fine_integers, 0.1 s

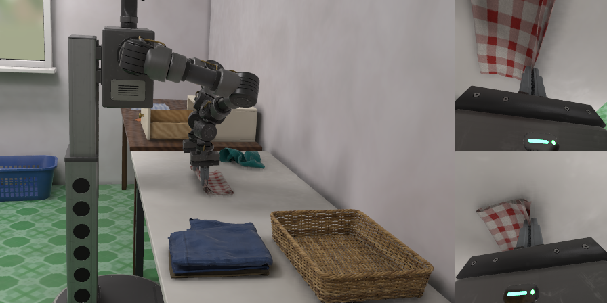R 349 -81 40, 4 0 -100, -100 0 -4, 3. L 349 123 40, 4 0 -100, -100 0 -4, 3. Base. Camera -26 -2016 666, 22 94 -24, 97 -22 6
34925,-8126,3957,-22082,22031,-444,286,34947,12277,3989,-22082,21986,-464,293,0,0,0

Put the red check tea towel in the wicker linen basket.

35113,-8170,4565,-22094,22034,-437,340,35124,12302,4547,-22114,22019,-344,346,10,0,0
